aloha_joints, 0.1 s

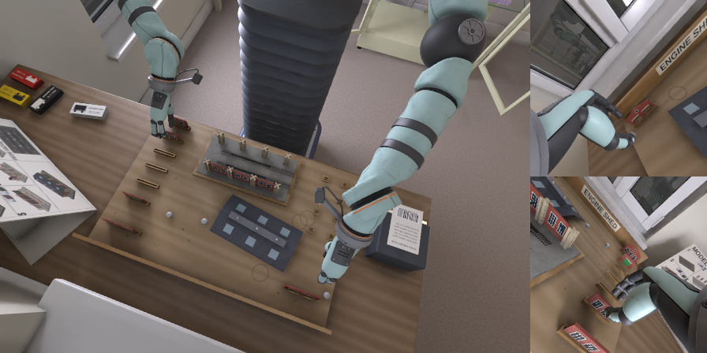R joints 31 51 -67 99 22 -59 96, 441 -235 79, 7 0 -100, 100 0 7, 22, tips 13 22 104, 17 56 105, 3 57 105. L joints 61 29 -66 35 70 -40 37, 662 253 148, 0 0 -100, -100 0 0, 20, tips 13 -17 104, 13 -62 106, 6 -36 62. Torso joints 385. Base. Camera 770 132 758, -39 -9 -92, -33 94 4
[1.062, 0.504, -1.158, 0.604, 1.227, -0.696, 0.643, 0.25, 0.013, -0.017, 0.104, 0.013, -0.062, 0.106, 0.006, -0.036, 0.062, 0.536, 0.896, -1.176, 1.721, 0.379, -1.035, 1.670, 0.27, 0.013, 0.022, 0.104, 0.017, 0.056, 0.105, 0.003, 0.057, 0.105, 0.385, 0.000, 0.000, 0.000]

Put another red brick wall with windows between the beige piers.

[1.062, 0.504, -1.158, 0.604, 1.227, -0.696, 0.643, 0.26, 0.013, -0.016, 0.104, 0.013, -0.062, 0.106, 0.006, -0.037, 0.062, 0.525, 0.882, -1.175, 1.694, 0.356, -1.012, 1.672, 0.17, 0.013, 0.026, 0.104, 0.017, 0.051, 0.105, 0.003, 0.052, 0.105, 0.385, 0.000, 0.000, 0.000]
